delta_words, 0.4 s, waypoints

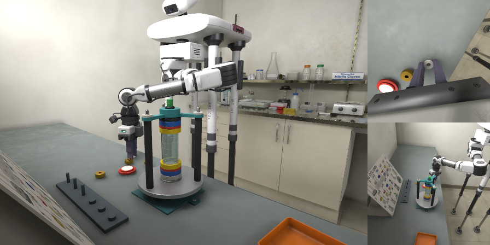R -199 289 778, 0 100 0, 21 0 98, 22. Base. Camera 302, 0 20 98, 100 0 0

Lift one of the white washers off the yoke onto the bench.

R up 2 open 15
